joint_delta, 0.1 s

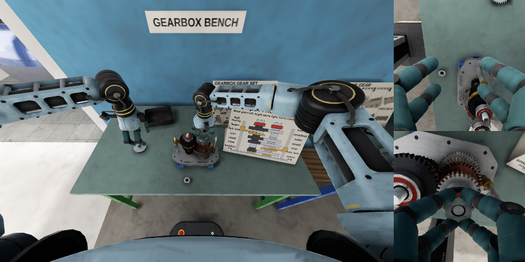R joints 95 14 -109 79 -82 74 -39, 502 -29 231, -1 0 -100, 20 -98 0, 4, tips 19 -11 129, 19 9 130, -19 5 130, -19 -7 130. L joints 112 57 -114 115 -81 80 55, 432 221 311, 0 0 -100, 100 0 0, 46, tips 19 31 131, 19 -31 131, -19 -31 131, -19 31 131. Torso joints 855. Base. Head 0 52. Camera 129 0 728, 62 0 -78, 0 -100 0

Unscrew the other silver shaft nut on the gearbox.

R491502515497490508119496t499508496i500481490m500483490r500519489 L500500500499500500499501i500499501m500500500r500501500
